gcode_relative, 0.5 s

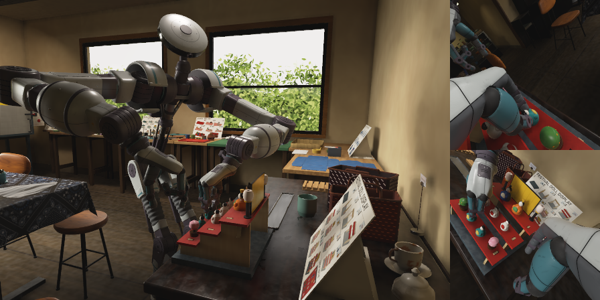R 595 -470 220, 0 0 -100, 69 73 0, 38, tips 21 18 153, 21 98 155, 9 55 93. L 529 -228 123, 0 -6 -100, 9 99 -6, 1, tips 21 -43 153, 24 -73 155, 9 -56 78. Base. Camera 1252 -967 496, -65 74 -15, 75 66 1

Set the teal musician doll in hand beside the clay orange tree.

T2 G91 G1 X0.3 Y0.7 Z-8.5 A0.1 B0.6 C2.0 S0.4
T2 M100 (thumb) -1.0 2.8 1.0
T2 M100 (index) -0.8 -2.5 1.0
